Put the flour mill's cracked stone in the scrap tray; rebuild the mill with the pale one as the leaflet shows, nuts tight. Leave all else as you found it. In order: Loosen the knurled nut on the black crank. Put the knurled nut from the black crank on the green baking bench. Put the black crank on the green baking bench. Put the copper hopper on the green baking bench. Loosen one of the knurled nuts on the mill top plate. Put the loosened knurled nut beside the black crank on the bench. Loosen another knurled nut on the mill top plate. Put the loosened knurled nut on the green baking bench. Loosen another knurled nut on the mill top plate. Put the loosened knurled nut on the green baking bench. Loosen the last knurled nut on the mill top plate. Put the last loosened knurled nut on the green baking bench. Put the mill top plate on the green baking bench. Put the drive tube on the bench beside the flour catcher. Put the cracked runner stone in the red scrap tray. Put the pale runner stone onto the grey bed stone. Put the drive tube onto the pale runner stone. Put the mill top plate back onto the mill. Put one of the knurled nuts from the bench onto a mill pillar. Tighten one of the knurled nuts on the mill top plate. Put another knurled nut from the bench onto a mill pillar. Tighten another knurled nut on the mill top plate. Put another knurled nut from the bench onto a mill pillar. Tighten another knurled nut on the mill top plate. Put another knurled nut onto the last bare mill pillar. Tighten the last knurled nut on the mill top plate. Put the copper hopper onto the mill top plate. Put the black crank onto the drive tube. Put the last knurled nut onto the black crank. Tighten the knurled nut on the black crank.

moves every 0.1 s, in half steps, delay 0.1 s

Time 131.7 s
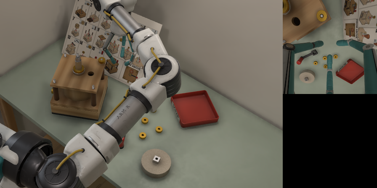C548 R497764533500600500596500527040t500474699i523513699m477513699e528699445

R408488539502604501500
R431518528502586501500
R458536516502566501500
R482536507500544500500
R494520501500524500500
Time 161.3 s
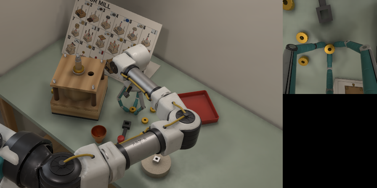C548 R514817514500600500440500580027t500480699i517509699m482509699e546735428

R498462499t500487500i513508500m488508500
R497426500t500484500i515509500m485510500
R496396499i509506500m491506500
R486370502t500496500i503502500e500436503
R478354503e494426511
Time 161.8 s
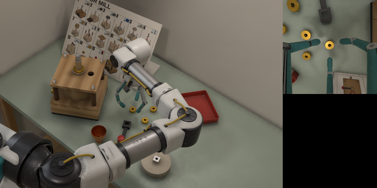C548 R514807514500600500440500580061t500463699i532519699m468519699e547731428

R460346507m500500501e484422521
R444348511e474426531
R426354515e463432542
R411364516e454434548
R398372519e444430551
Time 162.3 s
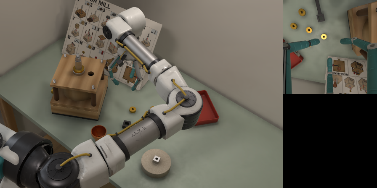C548 R505776516500600500440500580062t500463699i532519699m467519700e543714433

R389380522e433418552
R382384521e423406550
R380388523e417412548
R379400522e414428545
R379420522e410436543
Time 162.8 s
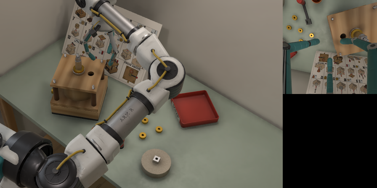C548 R482750521500600500440500580062t500463699i532519699m467519700e528696444

R393458520e423450532
R416504515e448474523
R446538509
R472552504
R488542503
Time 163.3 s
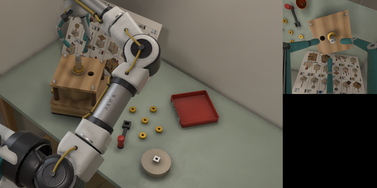C548 R461743525500600499440501580062t500463699i532519699m467519700e514687451

hold
R496506499
hold
hold
R498522499
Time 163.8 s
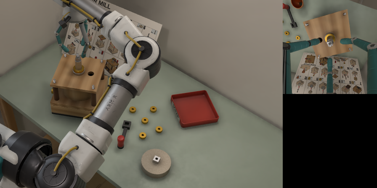C548 R460749525500600500440500580062t500463699i532519699m467519700e514689452

R498548499
R498580499
R496596499e517548508
R496596499e515546506
R496584499e511538506
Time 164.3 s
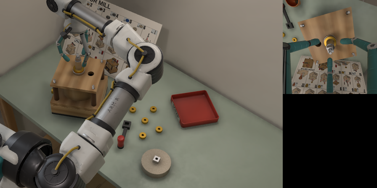C548 R460762525500600499440500580062t500463699i532519699m467519700e517695453

R497566498e509534504
R498548499
R498528499
hold
hold
